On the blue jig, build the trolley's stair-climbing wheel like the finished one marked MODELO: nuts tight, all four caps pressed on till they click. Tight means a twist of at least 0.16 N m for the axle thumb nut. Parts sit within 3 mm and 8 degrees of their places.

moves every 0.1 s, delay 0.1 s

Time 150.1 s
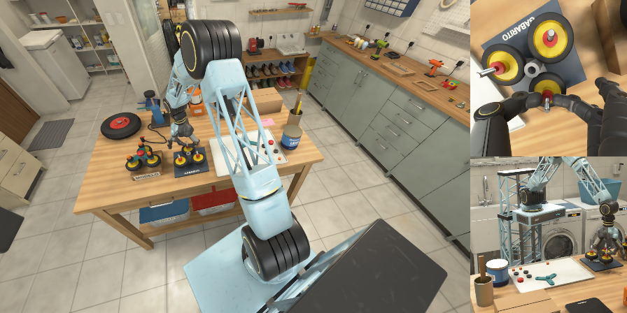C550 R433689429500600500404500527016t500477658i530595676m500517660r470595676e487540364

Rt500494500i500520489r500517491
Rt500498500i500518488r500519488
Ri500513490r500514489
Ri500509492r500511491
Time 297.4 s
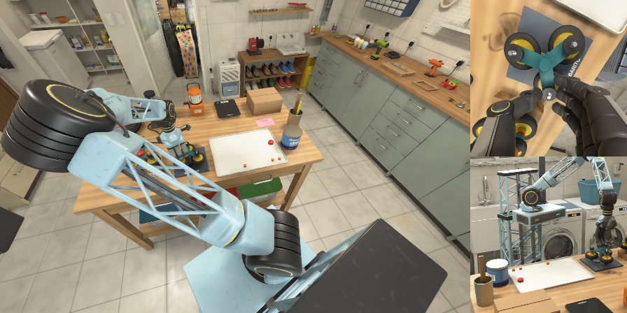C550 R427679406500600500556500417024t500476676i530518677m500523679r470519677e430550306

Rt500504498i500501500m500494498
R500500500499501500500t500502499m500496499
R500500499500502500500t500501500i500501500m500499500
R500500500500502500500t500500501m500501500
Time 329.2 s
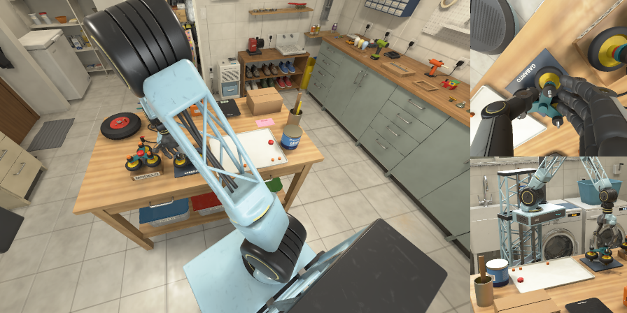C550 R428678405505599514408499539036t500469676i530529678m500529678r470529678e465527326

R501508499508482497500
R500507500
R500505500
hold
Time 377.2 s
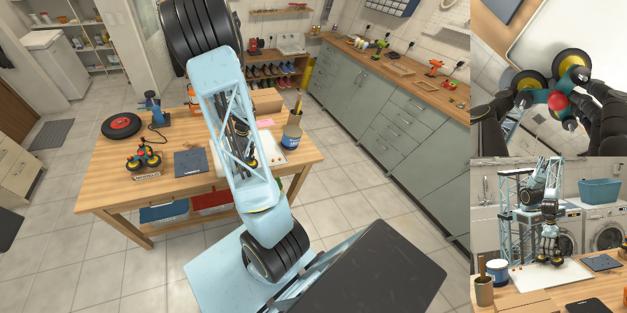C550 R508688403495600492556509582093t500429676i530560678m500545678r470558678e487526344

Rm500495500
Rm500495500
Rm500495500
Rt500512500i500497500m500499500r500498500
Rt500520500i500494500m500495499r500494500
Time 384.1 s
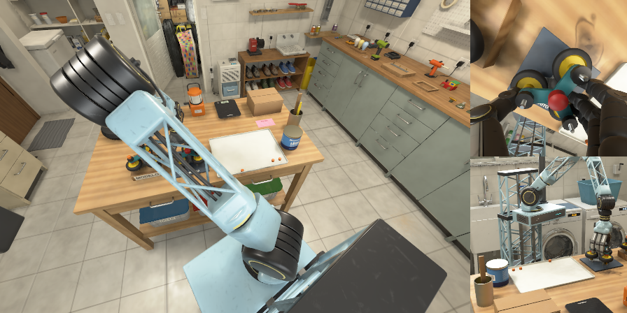C550 R435687412504600502570496572079t500437675i530558678m500539679r470556678e446541324

hold
hold
R500498500
hold
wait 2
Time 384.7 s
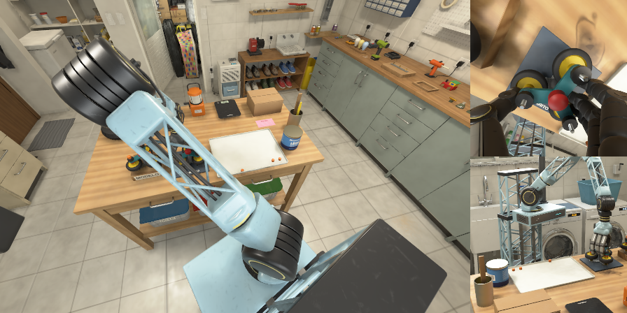C550 R435687413503600503570496572080t500436675i530558678m500540679r470556678e445542325

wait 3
R500500499t500513501i500493500m500493499r500493500
Rt500499500i500500501m500499500r500499500
Ri500501500m500501500r500501500
R500500500500500500500
Rt500501500i500501500m500501500r500501500
Rt500499500i500501500m500501500r500501500
Rt500496500i500505500m500505500r500505500
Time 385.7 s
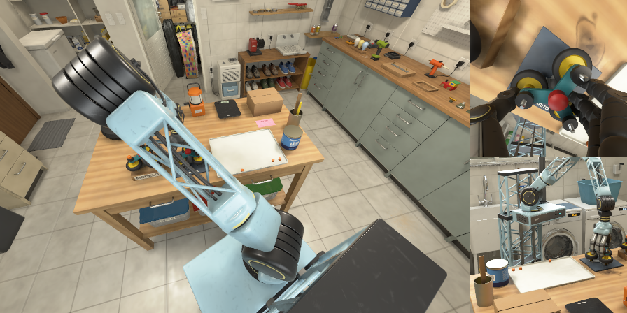C550 R435687413503600502570496572084t500434675i530560678m500542679r470558678e445542325

Rt500493500i500509500m500513499r500509500
Rt500489500i500511499m500518499r500511499
Rt500490500i500511499m500520499r500511499
Rt500492500i500508500m500519500r500509500
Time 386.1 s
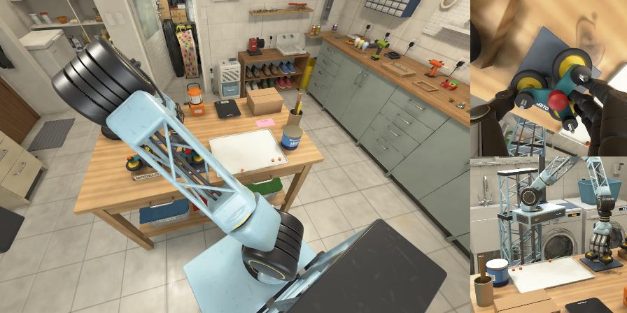C550 R435687413503600502570496572106t500426675i530570678m500556678r470568678e445542325

Rt500494500i500504500m500514500r500505500
Rt500494500i500501500r500501500
Ri500498500r500498500
Ri500497500r500499500
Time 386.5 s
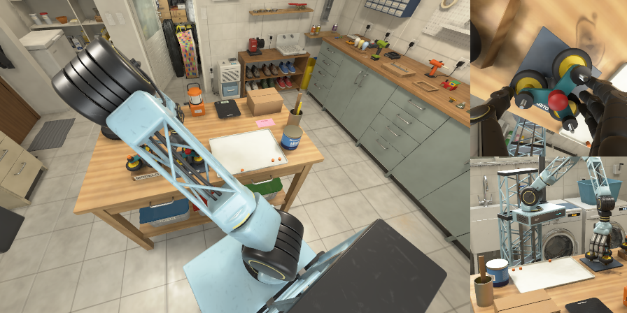C550 R435687413503600502570496572130t500419676i530576678m500572678r470574678e446542325

Rt500501500
Rt500503500
Rt500504500
Rt500504500
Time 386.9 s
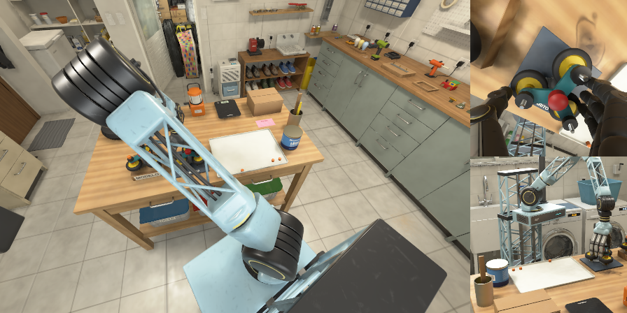C550 R435687413503600502570496572128t500421675i530573678m500573678r470573678e446542325

hold
R501499500t500503501
hold
Rt500501501
hold
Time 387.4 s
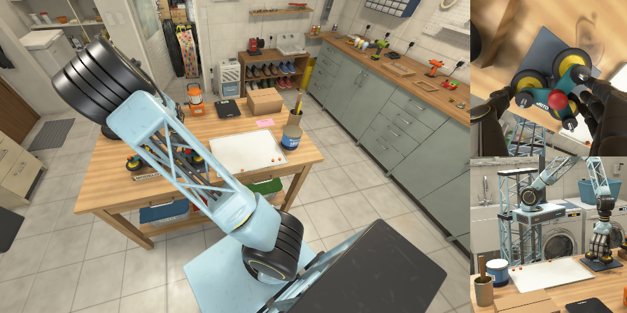C550 R435687413503600502570496572127t500422676i530573678m500573678r470573678e446541325

Rt500499500
hold
R500495500
R500488500
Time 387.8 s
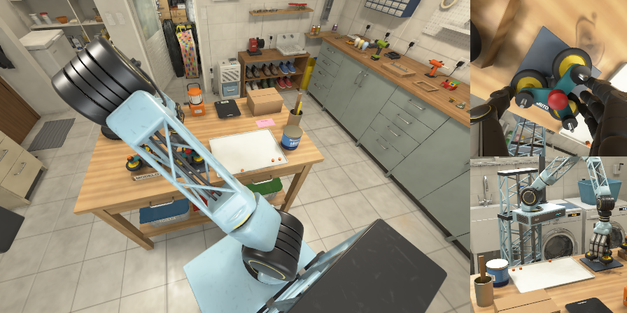C550 R435686412503600502570496572127t500422676i530573678m500573678r470573678e446541324

R500482500500500501500e504493492
R500478500t500501500e506491491
R500476500t500502500
R500475500
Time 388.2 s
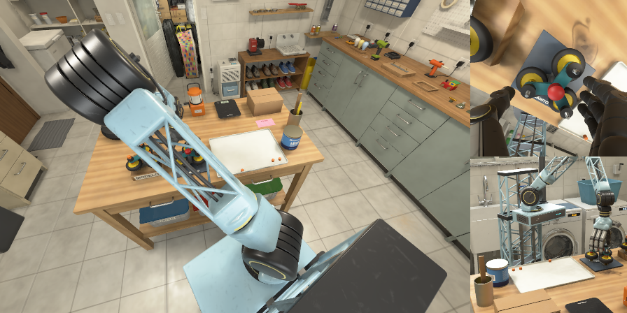C550 R435677413502600503570497572126t500423676i530573678m500573678r470573678e449537321

R501477500t500502500
R500480501500500501500
R500487500
R500494500
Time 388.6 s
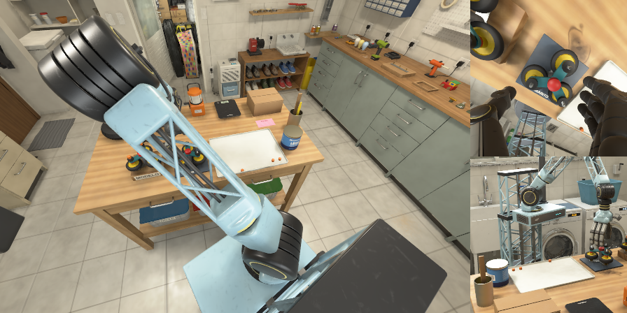C550 R435669413501600503570497572125t500425676i530573678m500573678r470573678e452533318

hold
hold
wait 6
Rt500499500i500503500m500501500r500503500
Rt500495501i500515498m500506501r500515498
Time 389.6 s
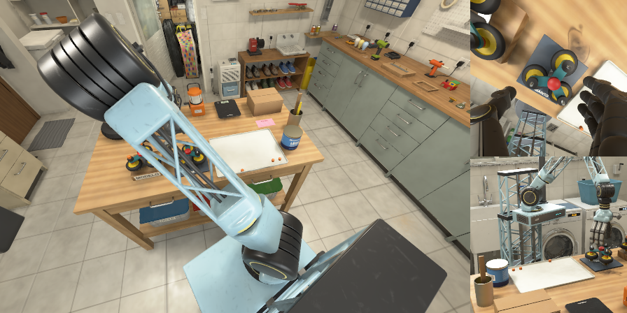C550 R435669413502600503570497572125t500425676i530574678m500573678r470574678e452533318

Rt500489501i500534490m500512501r500534490
Rt500485500i500537487m500514500r500537487
Rt500491500i500534482m500511499r500534482
Ri500520487
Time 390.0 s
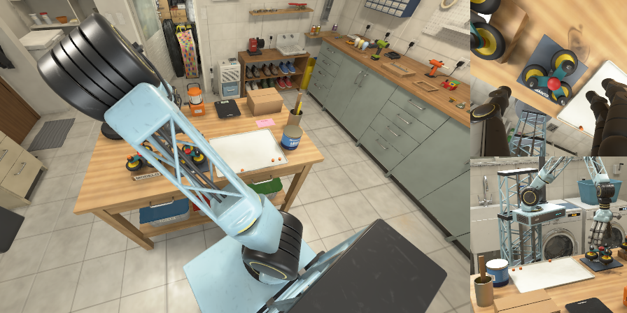C550 R435669413502600503570497572152t500411677i530614665m500589678r470615665e452533318

Rt500497499r500510492
hold
hold
R511496498499502500500t500503499i500501499m500496500
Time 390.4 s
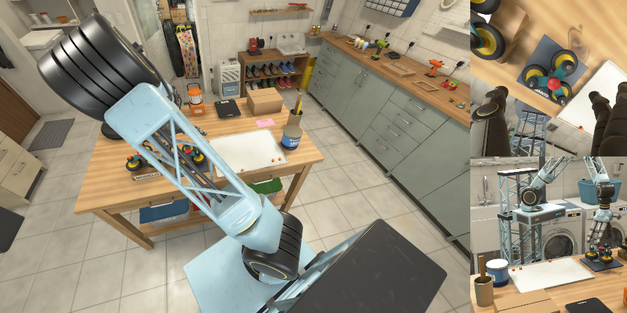C550 R435669413502600503570497572152t500408676i530624657m500591678r470624657e452533318

R523494496499505500500t500507500m500492500
R537497494500507500500t500509500m500490500
R546504492500509500500t500510500m500490500
R551508491500510500500t500510500m500490500
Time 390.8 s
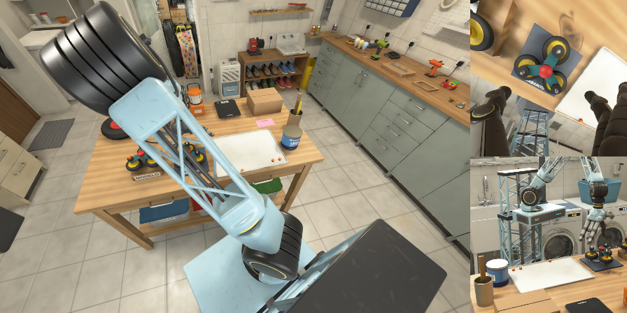C550 R449668410502600502576498564138t500418676i530625657m500579678r470624657e458528317

R553510492500511500500t500508500m500490500e512493503
R552512491500511499500t500506500m500490500
R551513491500510499500t500506499m500489500
R552513491500510500500t500506499m500489500
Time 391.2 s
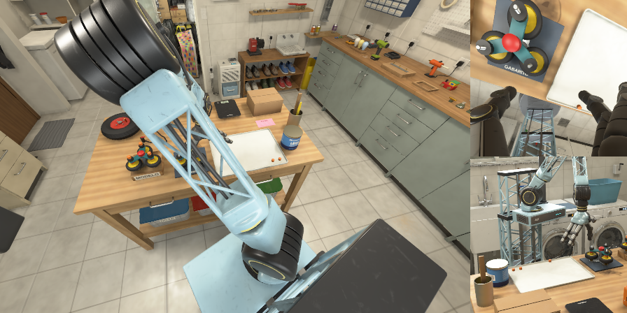C550 R472673406502600502586498551116t500427677i530625657m500566678r470624657e464525320

R552513491500510500500t500507499m500489500
R549514491500510499500t500508500m500489500
R546516492500509499500t500509500m500489500
R545517493500509499500t500509500m500488497
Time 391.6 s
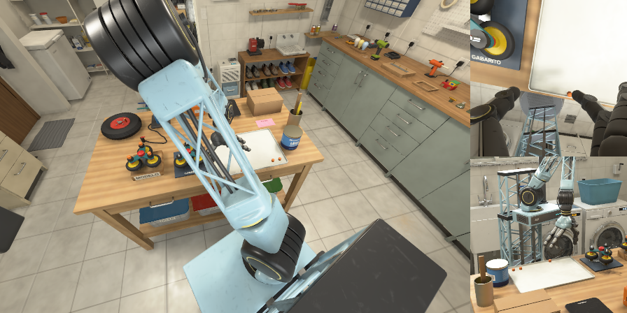C550 R494679402502600502593498538094t500435676i530625657m500553678r470624657e471524327

R543519493500508499500t500509500m500488492
R537523493500507500500t500509500m500489487
R530526494500506500500t500509500m500490485
R520525497500504499500t500509499m500491490
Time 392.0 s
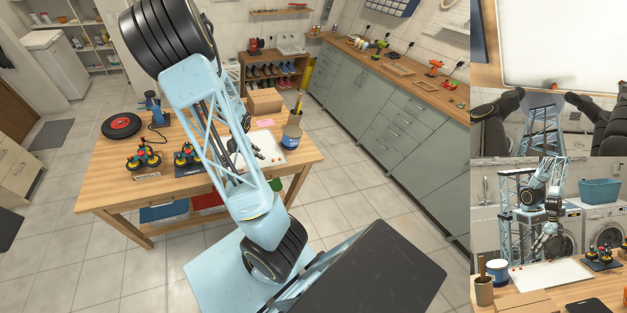C550 R510689399502600501596498527068t500445676i530625657m500537665r470624657e476527338

R509521499500502499500t500510495m500490495
R502512499500501500500t500511490m500491499
R501504500t500511486m500494500
Rt500510486m500496500
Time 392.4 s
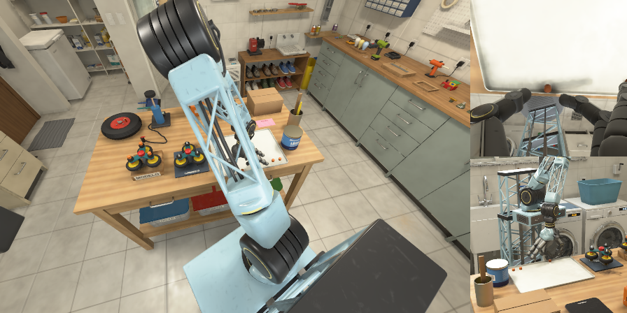C550 R512695399502600501597498526044t500459667i530625657m500526660r470624657e477530343

Rt500509491
Rt500508496
Rt500506500
Rt500506501
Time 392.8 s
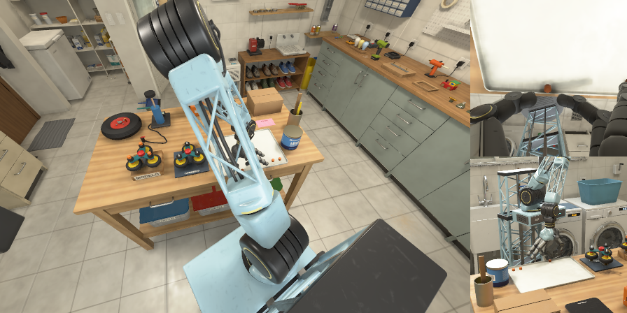C550 R512695399502600501597498526032t500469657i530625657m500524660r470624657e477530343

hold
hold
R500507499499501501500e499505507
R500514498499501502500e502508514
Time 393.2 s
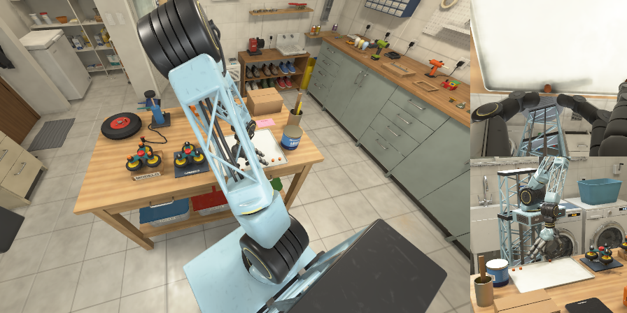C550 R512696399502600501597498525028t500473658i530625657m500524660r470624657e477530345

R501518499
R501517499
R500514499
R499510500
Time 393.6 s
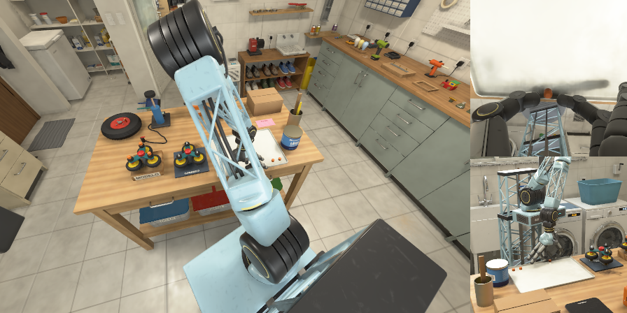C550 R512704398501600500597499525028t500473658i530625657m500524660r470624657e478534351

R500505500
hold
hold
Rm500498500
Rt500503500m500495500
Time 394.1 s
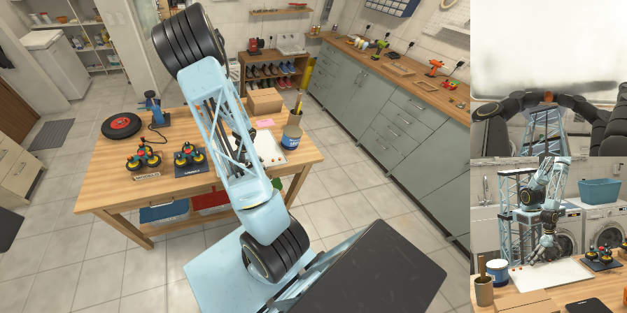C550 R512705398501600500597499525027t500473658i530625657m500524660r470624657e479535352

Rt500504500m500495500
Rt500504500m500495500
Rt500504500m500495500
Rt500504500m500495500
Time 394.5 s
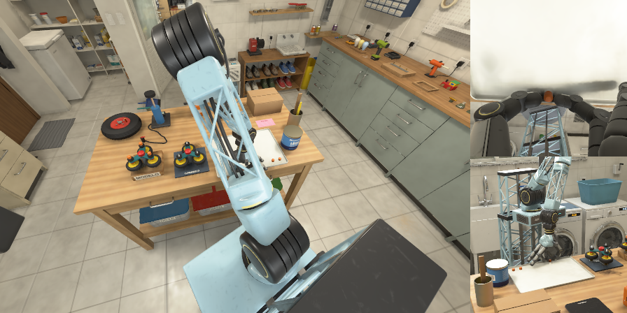C550 R512705398500600500597499525017t500477658i530625657m500518660r470624657e479535352

Rt500504500m500495500
Rt500504500m500495500
Rt500501500m500499500
Rt500501498i500499501m500497498r500499501
R500500500t500502498i500494505m500495497r500496504
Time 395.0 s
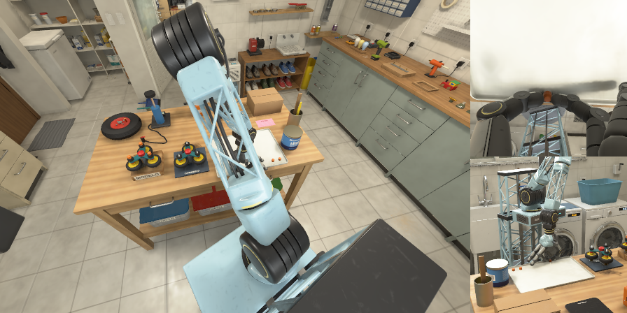C550 R512705398501600500597499525011t500480659i530625657m500514661r470624657e478535352

R500498500t500502498i500493506r500493506
R500496500t500503499i500492506r500493506
R500496500i500492506m500497499r500495504
R500494500i500492506
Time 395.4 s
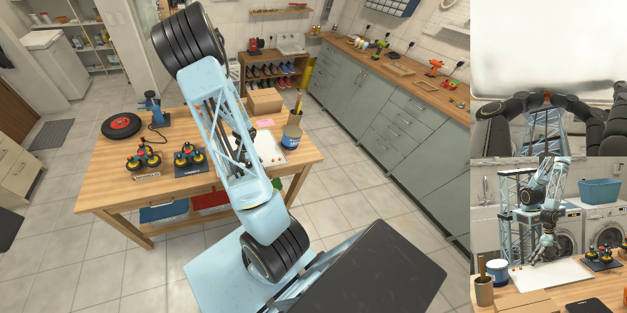C550 R512704398501600500597499525009t500480658i530617663m500513659r470616664e478534351

R499488500i500493505
R499480500i500494504r500501499
R498469500
R494459501r500502499
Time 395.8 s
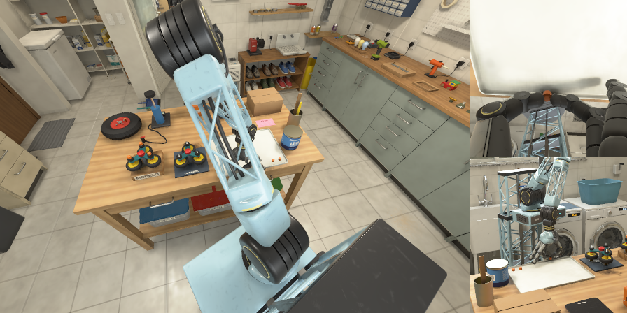C550 R512697398500600500597499525009t500480658i530609669m500513660r470613667e478529343

R488453502i500497502m500496498r500501499
R481453504i500496502e492483459
R472459507t500504498m500495498r500499500
R463467509i500499501r500497502
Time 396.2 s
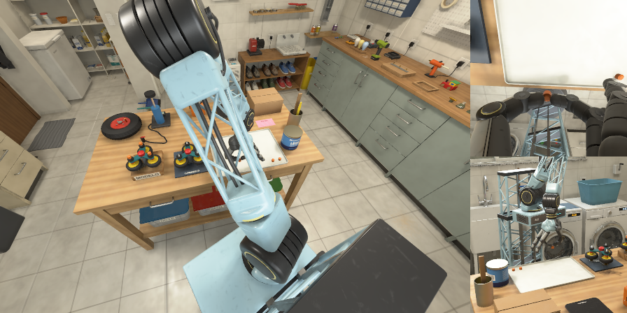C550 R506677399500600501597500525009t500480658i530605671m500513660r470613667e476521326

R455477510499500500500i500501499r500496502
R450486511i500502499r500496502
R448495512
R449500512i500502499r500499501
